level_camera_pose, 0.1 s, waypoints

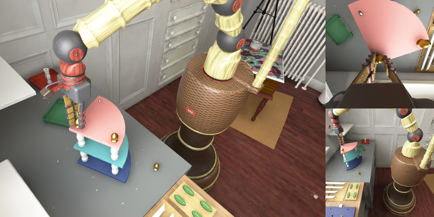R -205 598 505, -5 100 -3, 78 2 -63, 23. Base. Camera 1628, 10 70 71, 99 -14 0
R449649376495600497578502437023 B500500500

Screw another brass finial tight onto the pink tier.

R449649376494600498578503438034 B501500500
